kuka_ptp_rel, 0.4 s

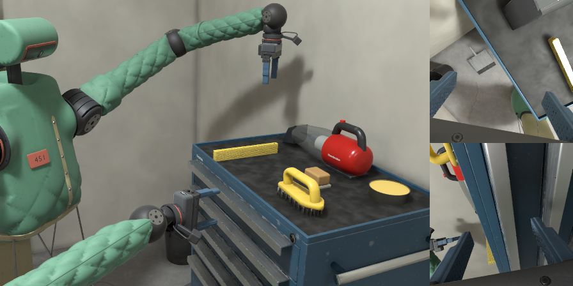R joints 67 52 -77 129 -150 15 -46, 669 12 82, 44 89 -11, -3 -11 -99, 75. L joints 151 66 -131 97 113 -103 25, 671 555 339, 0 0 -100, 0 -100 0, 110. Torso joints 520. Camera 1030 -963 606, -33 89 -32, 93 35 2

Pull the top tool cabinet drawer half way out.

R: PTP_REL {A1 -11.48, A2 -3.12, A3 8.79, A4 -1.60, A5 -7.38, A6 -1.52, A7 1.24}
R: GRIP(69.8)
